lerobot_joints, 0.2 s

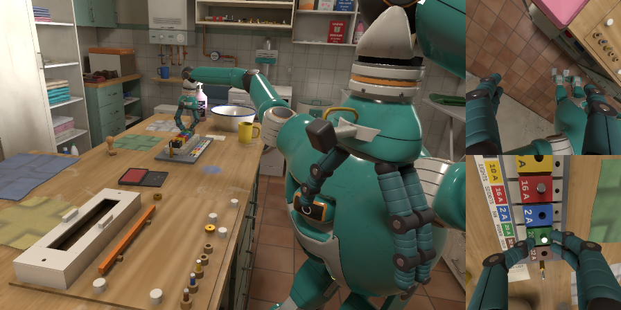R joints 109 135 -103 63 111 -83 -12, 185 -793 86, 6 -5 -100, 79 -61 8, 22, tips 0 -21 146, 12 18 146, -12 18 147. L joints 148 94 -79 109 -53 115 -34, 369 296 292, 0 0 -100, 0 -100 0, 126, tips 0 75 145, 12 -74 147, -12 -74 147. Torso joints 391. Base. Camera 626 487 485, -44 -82 -36, -89 46 5
{"right_j1.pos": 109.5, "right_j2.pos": 134.8, "right_j3.pos": -102.6, "right_j4.pos": 63.1, "right_j5.pos": 111.2, "right_j6.pos": -83.2, "right_j7.pos": -12.2, "right_grip.pos": 17, "right_thumb_x.pos": 0.0, "right_thumb_y.pos": -21.3, "right_thumb_z.pos": 145.6, "right_index_x.pos": 11.5, "right_index_y.pos": 17.7, "right_index_z.pos": 146.2, "right_middle_x.pos": -11.5, "right_middle_y.pos": 17.9, "right_middle_z.pos": 146.9, "left_j1.pos": 148.3, "left_j2.pos": 94.0, "left_j3.pos": -78.8, "left_j4.pos": 109.4, "left_j5.pos": -52.8, "left_j6.pos": 115.0, "left_j7.pos": -34.3, "left_grip.pos": 100, "left_thumb_x.pos": 0.0, "left_thumb_y.pos": 75.1, "left_thumb_z.pos": 145.5, "left_index_x.pos": 11.5, "left_index_y.pos": -74.1, "left_index_z.pos": 146.5, "left_middle_x.pos": -11.5, "left_middle_y.pos": -74.1, "left_middle_z.pos": 146.5, "t1.pos": 390.9, "forward.pos": 0.0, "left.pos": 0.0, "turn_left.pos": 0.0}

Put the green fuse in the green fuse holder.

{"right_j1.pos": 108.5, "right_j2.pos": 134.9, "right_j3.pos": -100.2, "right_j4.pos": 62.9, "right_j5.pos": 110.8, "right_j6.pos": -84.7, "right_j7.pos": -12.0, "right_grip.pos": 17, "right_thumb_x.pos": 0.0, "right_thumb_y.pos": -21.0, "right_thumb_z.pos": 146.0, "right_index_x.pos": 11.5, "right_index_y.pos": 17.8, "right_index_z.pos": 146.2, "right_middle_x.pos": -11.5, "right_middle_y.pos": 17.7, "right_middle_z.pos": 146.9, "left_j1.pos": 148.3, "left_j2.pos": 94.0, "left_j3.pos": -78.8, "left_j4.pos": 109.4, "left_j5.pos": -52.8, "left_j6.pos": 115.0, "left_j7.pos": -34.3, "left_grip.pos": 100, "left_thumb_x.pos": 0.0, "left_thumb_y.pos": 75.1, "left_thumb_z.pos": 145.5, "left_index_x.pos": 11.5, "left_index_y.pos": -74.1, "left_index_z.pos": 146.5, "left_middle_x.pos": -11.5, "left_middle_y.pos": -74.1, "left_middle_z.pos": 146.5, "t1.pos": 390.9, "forward.pos": -0.1, "left.pos": 0.0, "turn_left.pos": 0.0}
